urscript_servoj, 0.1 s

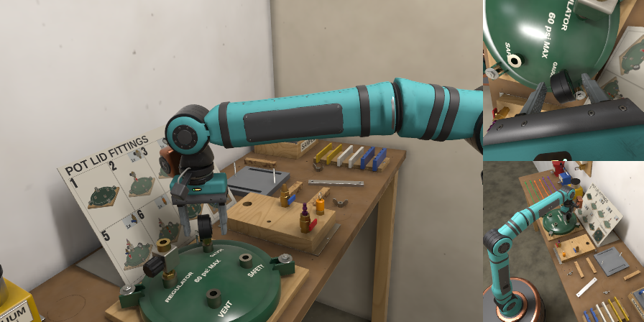R joints -48 12 82 0 86 85, 539 534 993, 0 -1 -100, 60 80 -1, 69. Camera -115 829 1429, 79 -48 -37, -55 -83 -8
servoj([-0.8419, 0.2025, 1.4384, -0.0054, 1.5024, 1.4906])
rq_move(96)

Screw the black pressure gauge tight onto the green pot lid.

servoj([-0.8435, 0.2007, 1.4419, -0.0075, 1.4989, 0.9427])
